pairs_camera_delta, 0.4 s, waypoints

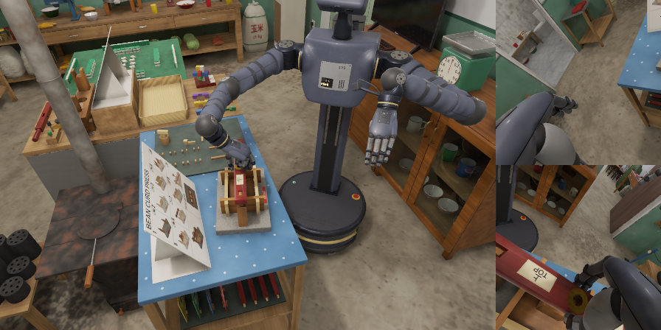R -30 8 1175, -1 74 67, 100 -2 3, 32, tips 15 22 124, 23 69 126, 7 69 125, -10 42 56, -22 42 51. L 392 -45 1028, 5 75 66, 38 -62 68, 96, tips 15 12 123, 21 -106 124, 4 -106 125, -13 -107 122, -28 -104 102. Base. Camera 957, -5 -75 -65

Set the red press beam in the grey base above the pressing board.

R: position x=+1 y=+19 z=+16 rotation rx=-0.3 ry=+0.3 rz=-0.3 grip=-15 thumb thumb_x=+1 thumb_y=+13 thumb_z=-3 index index_x=+0 index_y=-6 index_z=-1 middle middle_x=-1 middle_y=-7 middle_z=-2 ring ring_x=+0 ring_y=+0 ring_z=+0 little little_x=+1 little_y=-1 little_z=+1 | L: position x=+0 y=+0 z=+0 | base forward=+0 left=+0 turn_left=+0.0
